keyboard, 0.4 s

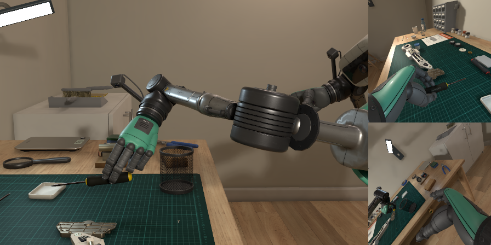R 277 168 1083, -65 32 -69, -65 23 72, 96, tips 15 -12 123, 21 106 124, 4 106 125, -13 107 122, -28 104 102. L -149 259 804, -46 89 -4, 0 5 100, 16, tips 16 -30 125, 24 -59 126, 6 -62 125, -10 -43 56, -22 -42 51. Camera 1080, 0 18 98, 100 0 0

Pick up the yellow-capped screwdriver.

L> d33 r34 s8 k11 e8 l21 x15 thumb 0 3 0 middle -1 -2 1 ring 0 0 2
